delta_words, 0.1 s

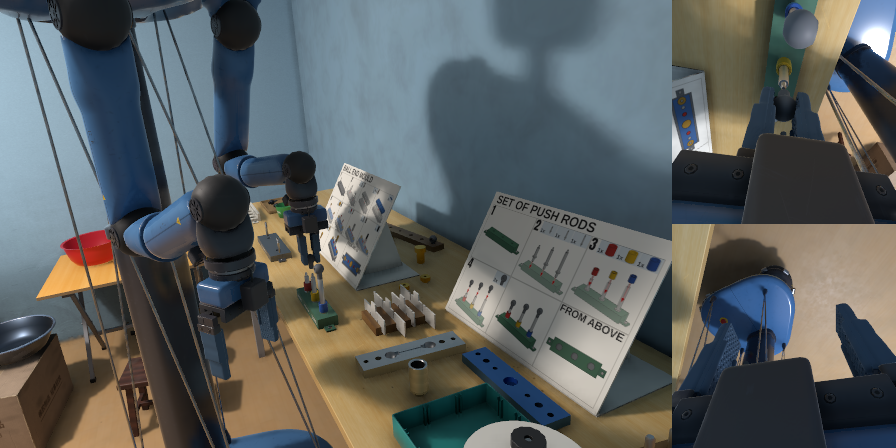R -169 377 612, 0 100 0, -54 0 -84, 94. L -105 431 1086, 0 100 0, -94 0 -33, 20. Base. Camera 573, -3 31 95, 100 10 0

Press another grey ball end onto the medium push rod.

R right 0 L right 0 close 10 B500500500
